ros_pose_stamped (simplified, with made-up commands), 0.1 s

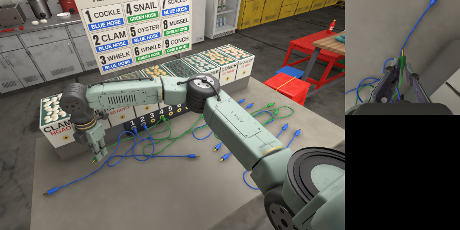R 721 342 72, 2 6 -100, 82 57 5, 14. Base. Camera 213 266 608, 68 -31 -67, -47 -88 -6
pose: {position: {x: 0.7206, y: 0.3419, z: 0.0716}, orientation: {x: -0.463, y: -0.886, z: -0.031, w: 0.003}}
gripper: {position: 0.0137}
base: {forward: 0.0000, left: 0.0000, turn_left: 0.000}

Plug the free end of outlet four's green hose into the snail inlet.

pose: {position: {x: 0.7207, y: 0.3417, z: 0.0767}, orientation: {x: -0.467, y: -0.884, z: -0.030, w: 0.004}}
gripper: {position: 0.0001}
base: {forward: 0.0001, left: 0.0000, turn_left: 0.000}
